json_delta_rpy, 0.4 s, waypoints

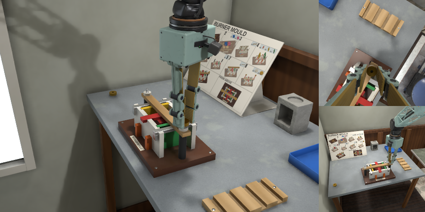R 956 -69 158, 0 0 -100, -92 -39 0, 30. Base. Camera 580 -729 571, 37 81 -45, 91 -41 0

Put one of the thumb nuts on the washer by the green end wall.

{"arm": {"position": {"x": -0.3, "y": -0.1, "z": -1.1}, "rotation": {"roll": 0.0, "pitch": -0.1, "yaw": -37.0}, "grip": 0.10}}
